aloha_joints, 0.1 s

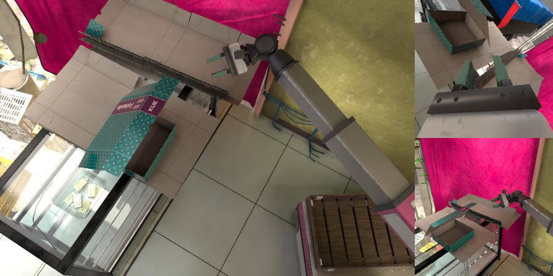R joints -35 96 230 213 70 -71 65, 708 727 232, -20 93 -30, 74 35 58, 38. Camera 40 814 1241, 38 -5 -92, -4 -100 4
[-0.604, 1.667, 0.230, 0.213, 1.214, -1.232, 1.136, 0.41]

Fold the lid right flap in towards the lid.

[-0.646, 1.658, 0.249, 0.233, 1.199, -1.246, 1.112, 0.41]
